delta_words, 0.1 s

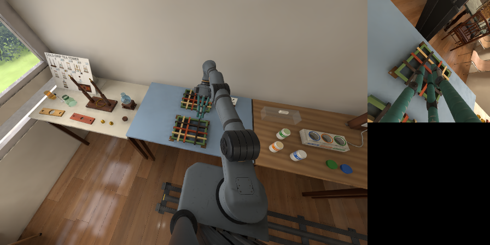R 109 740 489, -15 73 -66, -17 -68 -71, 22. Base. Camera 877, 0 86 51, 100 0 0

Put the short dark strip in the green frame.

done
